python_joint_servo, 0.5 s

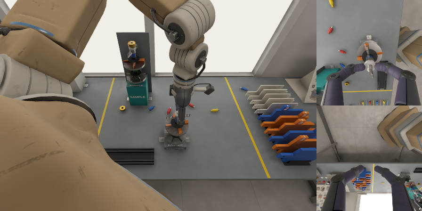R joints 126 58 -98 124 -84 23 24, 352 -299 312, 18 18 -97, -71 70 0, 24, tips 0 -21 146, 0 20 147. L joints 122 32 -127 123 -60 12 -136, 331 245 182, 0 0 -100, -67 -74 0, 19, tips 0 20 129, 0 -16 130. Torso joints 564. Base. Head 48 50. Camera 69 56 609, 43 48 -77, 74 -67 0
right.servo_j([2.207, 1.007, -1.705, 2.166, -1.465, 0.397, 0.419])
right.gripper.move(0.024)
right.move_thumb(0.000, -0.021, 0.146)
right.move_index(0.000, 0.020, 0.147)
left.servo_j([2.126, 0.551, -2.208, 2.153, -1.051, 0.207, -2.370])
left.gripper.move(0.019)
left.move_thumb(0.000, 0.020, 0.129)
left.move_index(0.000, -0.016, 0.130)
torso.move(0.564)
base.move(0.000, 0.000, 0.000)
head.move(0.837, 0.872)

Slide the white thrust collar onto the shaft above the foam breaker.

left.servo_j([2.134, 0.549, -2.202, 2.149, -1.055, 0.220, -2.369])
left.gripper.move(0.042)
left.move_thumb(0.000, 0.031, 0.130)
left.move_index(0.000, -0.028, 0.131)
